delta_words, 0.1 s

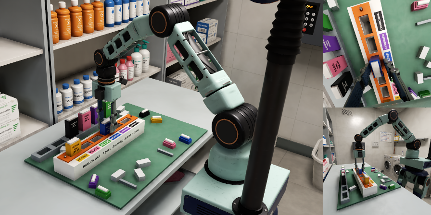R -169 737 1323, 1 100 0, 85 -1 -52, 43. Base. Camera 847, 3 44 90, 100 -6 0

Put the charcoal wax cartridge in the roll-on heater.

R left 2 up 32 away 1 tipaway 0 B500500500
